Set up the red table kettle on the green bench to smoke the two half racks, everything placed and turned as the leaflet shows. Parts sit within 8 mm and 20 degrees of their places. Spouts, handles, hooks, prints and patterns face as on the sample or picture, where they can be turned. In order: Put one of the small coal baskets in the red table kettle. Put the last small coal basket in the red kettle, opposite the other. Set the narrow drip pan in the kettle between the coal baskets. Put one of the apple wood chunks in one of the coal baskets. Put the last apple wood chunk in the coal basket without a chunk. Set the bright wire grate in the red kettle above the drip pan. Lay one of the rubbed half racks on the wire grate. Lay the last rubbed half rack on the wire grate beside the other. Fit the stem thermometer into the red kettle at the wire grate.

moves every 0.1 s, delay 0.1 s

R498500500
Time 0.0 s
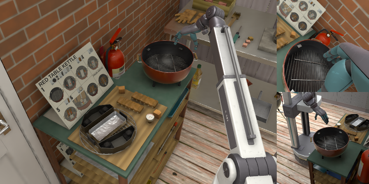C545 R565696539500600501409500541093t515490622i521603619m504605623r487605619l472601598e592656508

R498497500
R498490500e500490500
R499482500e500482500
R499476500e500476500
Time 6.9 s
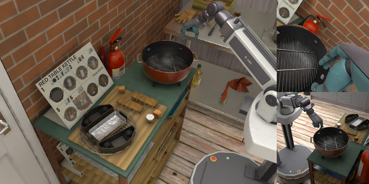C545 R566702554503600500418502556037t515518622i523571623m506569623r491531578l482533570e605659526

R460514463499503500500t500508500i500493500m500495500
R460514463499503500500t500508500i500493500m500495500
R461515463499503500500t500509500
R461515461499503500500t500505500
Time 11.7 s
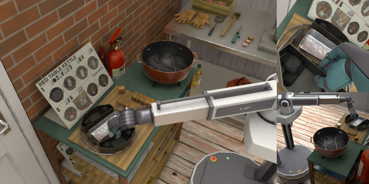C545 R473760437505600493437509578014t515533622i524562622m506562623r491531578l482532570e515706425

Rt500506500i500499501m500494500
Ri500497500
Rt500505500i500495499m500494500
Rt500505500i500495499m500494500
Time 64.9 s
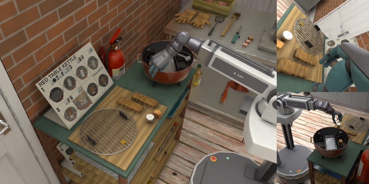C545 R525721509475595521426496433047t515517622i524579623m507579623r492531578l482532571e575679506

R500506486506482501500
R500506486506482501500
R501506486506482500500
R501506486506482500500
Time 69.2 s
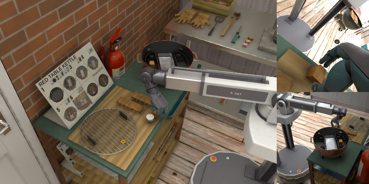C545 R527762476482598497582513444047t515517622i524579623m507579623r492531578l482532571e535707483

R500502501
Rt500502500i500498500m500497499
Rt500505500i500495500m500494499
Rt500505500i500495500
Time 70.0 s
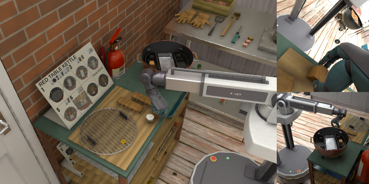C545 R527763476482598497582513444035t515521622i524571623m507571623r492531578l482532571e535708483

Rt501505499i500497500m500499500r500500499l501500499
Rt501511497i499495499m500498499r500499496l501500497
Rt501514497i499494499m499497499l502499496
R500499501t501512497m499496498r500499496l502499496
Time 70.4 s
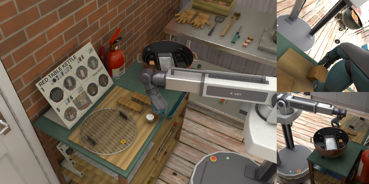C545 R527763476482598497582513444033t515522622i524571623m506570623r492531576l482532568e535708483

R500492501500500501500t501512497i499492498m500494498r500499496l502500496
R500483501500501503500r500499496l501499496
R500476502501505506500r500499496l501499496
R500472503501510509500i500492499r500499496l501499496
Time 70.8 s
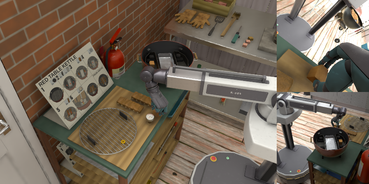C545 R527756476478597498580517442033t515522622i523570623m507570623r492530571l483530563e538702484

R501475504501514509500r500499496l501500497
R501479504500516508500i499492499r500499496l500500498
R500482505499516507500r500499496l500501498
R500483505498517506500
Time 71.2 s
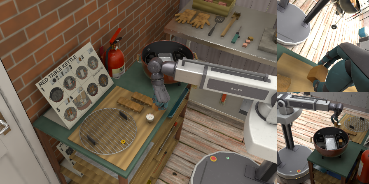C545 R527747478466594504562526426033t515522622i524570623m507570623r492528567l483530559e547693486

R500484505498517505500t502512498r500500497l500501498
R500485506498517505500
R500486507498517505500
R500486508497517505500r499501498
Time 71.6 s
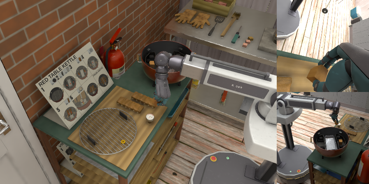C545 R527740480462592511539527412033t515522622i524570623m507570623r492528565l483531557e555688489

R501486509497517505500
R500486509497517505500
R500488509498514504500
R500492508498511503500
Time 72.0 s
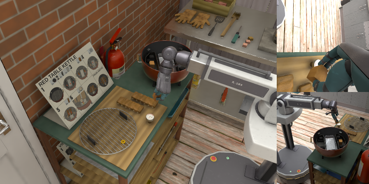C545 R527734484459590517513524404033t515522622i524570623m507570623r492529564l483531556e562684491

R500496504
R500498502499502501500
hold
hold
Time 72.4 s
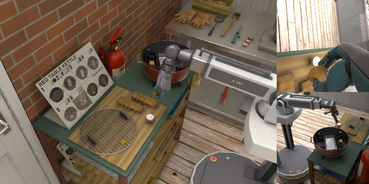C545 R527733485458589517509523403033t515522622i524570623m507570623r492529564l483531556e564683492

R500496504499505501500
R500492508498511502500
R501490512497515503500
R501488514496517503500
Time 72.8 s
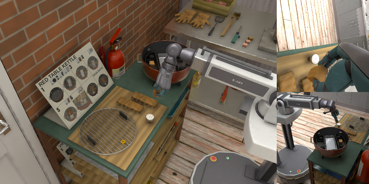C545 R527730488459589520496521402033t515522622i524570623m507570623r492529564l483531556e567682494

R501488515496519503500
R501489515496519503500
R502489516495518503500
R502490517495518502500
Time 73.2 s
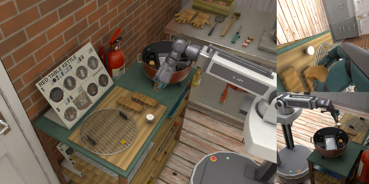C545 R528725495462589526465512407033t515522622i524570623m507570623r492529564l483531556e574680497

R502491517495518501500
R502491518495519501500
R503492518495519500500
R504493518495519500500
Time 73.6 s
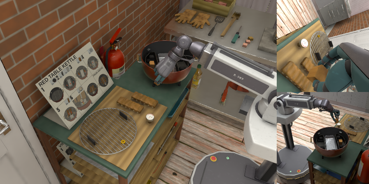C545 R529721501468591528444506418033t515522622i524570623m507570622r492529564l483531556e578678499

R504493518495518500500
R505494518496518499500
R505494518495518498500
R506495518495519498500
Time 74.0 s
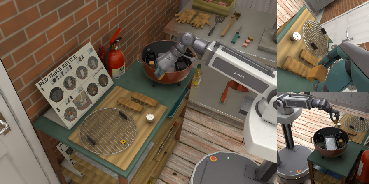C545 R531719509477593528424501435033t515522622i524570623m507570622r492529564l483531556e581676502

R507495518495519498500
R507496518495518498500
R507496518495518497500
R508497518496518497500
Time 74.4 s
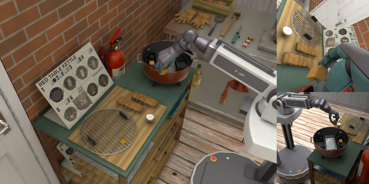C545 R535717516488596525409500459033t515522622i524570623m507570622r492529564l483531556e584674504

R509498517496518497500
R509498517496519497500
R509498517496519497500
R510498517497519497500
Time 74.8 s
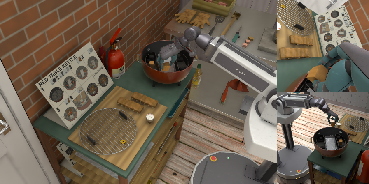C545 R539716523499598521401502485033t515522622i524570623m507570622r492529564l483531556e585672506

R510499517497519497500
R510500517497519498500
R510500517497518498500
R510500517498518498500
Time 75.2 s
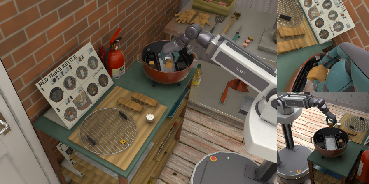C545 R544716530507599515401505513033t515522622i524570623m507570622r492529564l483531556e586671508

R510501516498519498500
R511502516498520498500
R511502516499519498500
R510502516499519498500
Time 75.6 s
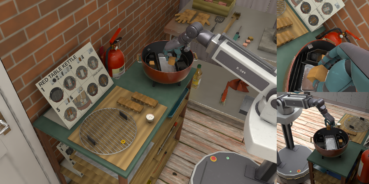C545 R549716537513599509409508540033t515522622i524570623m507570622r492529564l483531556e587671509

R510503516499519499500
R511503516499519499500
R511503515499519499500
R510504515500519499500
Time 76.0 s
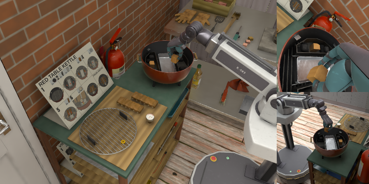C545 R554717543516599503424511564033t515522622i524570623m507570622r492529564l483531556e587671511

R510505515500519499500
R511505515500519499500
R510505515500519499500
R510506515500519499500
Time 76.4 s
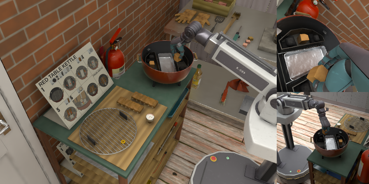C545 R558720549517599497445511583033t515522622i524570623m507570622r492529564l483531556e586672514

R510507514500519500500
R509508514500519500500
R509509515500519499500
R510511515500519499500
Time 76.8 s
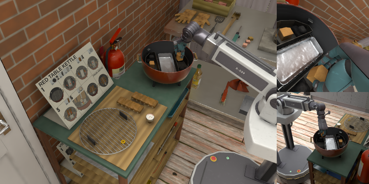C545 R562723555515599492471512595033t515522622i524570623m507570622r492529564l483531556e584675518

R511516516500518500500
R512521516500515500500
R509522513500510499500
R504519507
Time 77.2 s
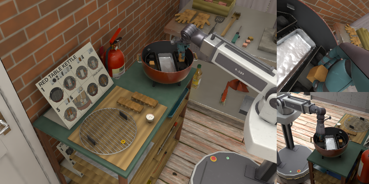C545 R567731561513598489492512599033t515522622i524570623m507570622r492529564l483531556e583681523

R501512503
hold
hold
hold
hold
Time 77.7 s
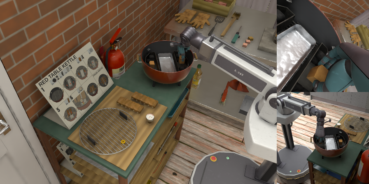C545 R567734562514598489493512599033t515522622i524570623m507570622r492529564l483531556e583684523

hold
R499500500
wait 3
R500507500500502501500
R500513500500504502500
R500515501
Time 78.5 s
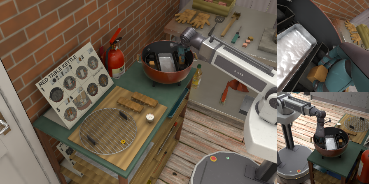C545 R567737562512599488496512599033t515522622i524570623m507570622r492529564l483531556e583686523

R500514501
R499512500
R499510500t501509498i500494499m499496499r500500499
R499506500t500503500i500498500m500499500
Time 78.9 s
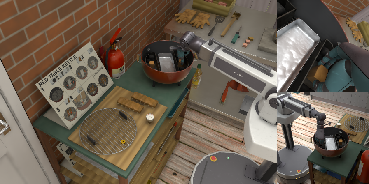C545 R567742562512599488496512599033t515522622i524570623m507570623r492529564l483531556e583690523

Rt500499500i500501500m500501500r499500500
Rr499500500
Rt500499500i500501500m500501500r500501500
Ri500501500m500501500r500500499
Rt500498500i500502500m500502500
hold
Rt500500499i500502500m500502500r500500503l500499504
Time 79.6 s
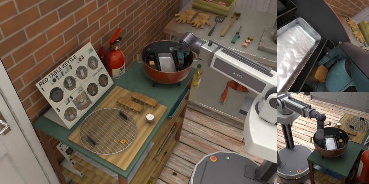C545 R567742562512599488496512599040t515519622i524573623m507573623r492529564l483531556e583691523

Rt500501500r500501506l500500505
Ri500502500m500502500l500501509
Rt500499500i500502500m500503500l500501505
Rr500501503l500500506
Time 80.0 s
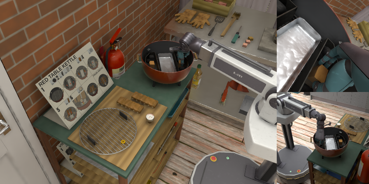C545 R567742562512599488496512599042t515519622i524576623m507576623r492530571l482531564e583691523

Rr500501503l500500505
Rr500501503l500501505
Rr499501503
Rr499501503l500501502
Rr500500502l501501502
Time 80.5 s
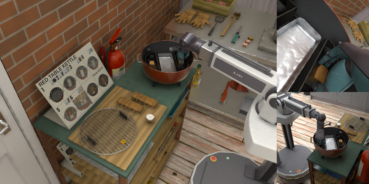C545 R567742562512599488496512599043t515518622i524576623m507577623r491532578l482532570e583691523

hold
R500499501
R500491501l500500501
R499480499500501500500t500502500i500496500m500498500
R493468495500502500500t500505500i500493500m500495500
R486461488500503500500t500509500i500492500m500492500
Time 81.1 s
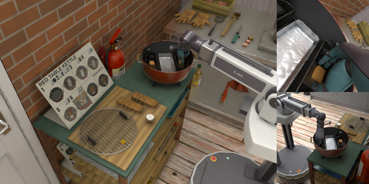C545 R567737561511599488497512599040t515519622i524574623m507576623r492532578l482532570e582684522

R477463479499505501500t500510500i500492500m500490500
R469470471498508501500t500504500m500495500
R463478466497509501500t500504500m500496500
R460485464497509501500t500503499i499497499l501500500
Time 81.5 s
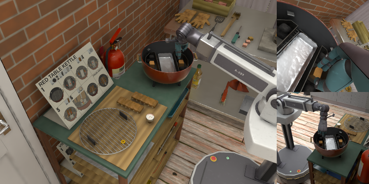C545 R557722551509599486506513599023t515528622i524565623m507566623r492531578l482532571e571673514

R459491462497509502500t500501500i499500500
R459494462497510502500t500501500i500501500
R459497461497510502500
R459500462497509502500
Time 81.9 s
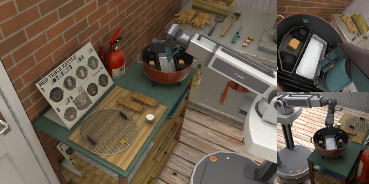C545 R538718532504598481521518596019t515530622i524565623m507564623r492531578l482532570e555669502

R459503462497509502500
R459505462497510502500
R460507463498509502500
R460508462498509503500
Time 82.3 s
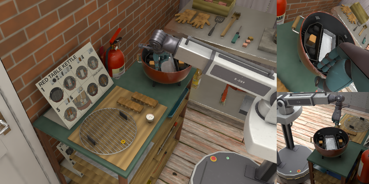C545 R523719517499598478532521592019t515531622i524565623m507564623r492531578l482532570e539670490

R460510462498509503500
R461513463497510502500
R461515463498510502500
R462517464498509503500
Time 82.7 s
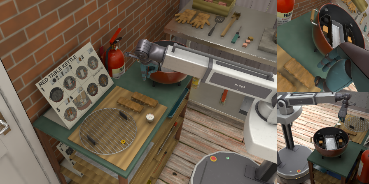C545 R507724500493597477544524586019t515531622i524565623m507564623r492531578l482532570e523673478

R464520466498509503500
R465524467498509503500
R466529468498509503500
R469532470498509503500
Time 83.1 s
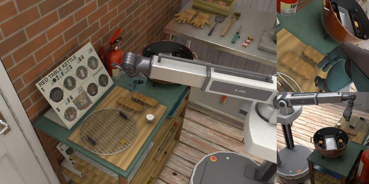C545 R491733484486596476554528579019t515531622i524565623m507564623r492531578l482532570e509682467

R475537476499507503500
R481539483499505502500
R489533490
R495523497
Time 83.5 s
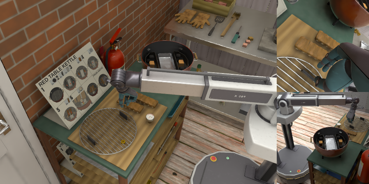C545 R481749474481595477561530573019t515531622i524565623m507564623r492531578l482532570e501695460

R500512500
hold
hold
hold
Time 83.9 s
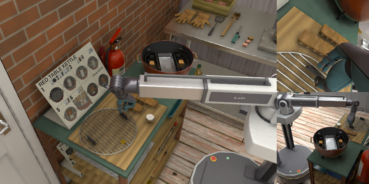C545 R481754473481595476561531573019t515531622i524565623m507564623r492531578l482532570e501697460

hold
hold
R500499502
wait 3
R501508501500501500500
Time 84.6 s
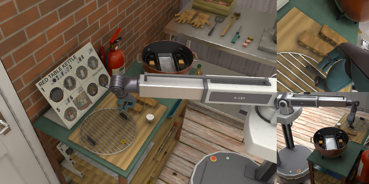C545 R481753473481595476561531573019t515531622i524565623m507564623r492531578l482532570e501697460

R502517501
R502522501
R501522501499500501500
R500519501
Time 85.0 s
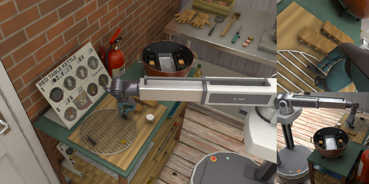C545 R481762473480595476561531573019t515531622i524565623m507564623r492531578l482532570e502704460

R501514501500500500500
R500508501
R500502501
Rt500501500i500499500m500499500
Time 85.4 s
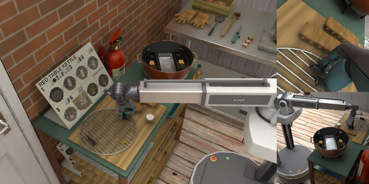C545 R481765473480595476561531573018t515531622i524563623m507564623r492531578l482532570e502708460

Rt500505500i500496499m500495500
hold
Rt500505500i500498500m500495500
Rt500504500m500495500
Rt500504500m500495500
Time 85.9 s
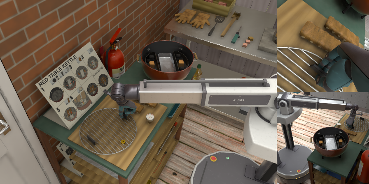C545 R481766473480595476561531573008t515536622i524560622m507558623r492531578l482532570e502708460

Rt500504500i500498500m499500500
Rt500499500i500496499
R500500501i500495499
Rt500501499i500501500m500499499
Rt500507498i499499500m500497499
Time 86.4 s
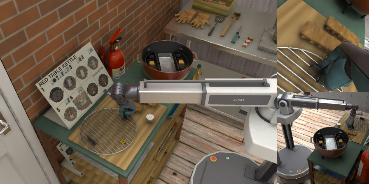C545 R481766473480595476561531573005t515538622i524558622m506557623r492531578l482532570e502708460

Rt501511496i499496499m500495498r500499496l501500497
Rt501511496i499495499m500494498l502499496
Rr500499496
Rr500499496l502499496
Rr500499496l501499496
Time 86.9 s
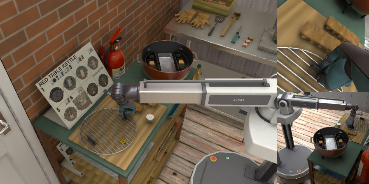C545 R481766473480595476561531573003t515539622i523557622m506556623r492530574l483531565e502708460

Rr500499496l501499496
R500499501t501513495i499495499m499494497r500499496l501500497
R500493501498500502500t502520491i498491497m499490495r500499496
R501487502496499504500t503524488i498489496m499488493r500499496l501501498
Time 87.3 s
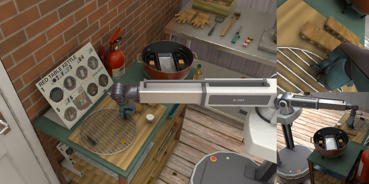C545 R481765473479595475561532572002t515540622i523557622m506556623r492529569l484530561e502707460

R501481502494499505500i498488496m499487493r500499496
R502476502493499506500t503524488m499488494r500500496l500500498
R503467504493499506500m500489495l500500498
R506460507494500506500t503526487i498489496r499500497
